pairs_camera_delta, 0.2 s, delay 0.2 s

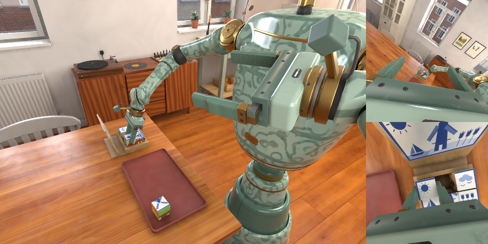R -249 73 994, -31 89 35, -50 -46 73, 44. L 60 -71 333, -79 -27 56, 57 -66 49, 110. Base. Camera 649, 0 -85 -53

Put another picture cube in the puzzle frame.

R: position x=+0 y=+12 z=+6 rotation rx=+0.0 ry=+0.0 rz=+0.1 grip=-10 | L: position x=+0 y=+0 z=+0 | base forward=+0 left=+0 turn_left=+0.0
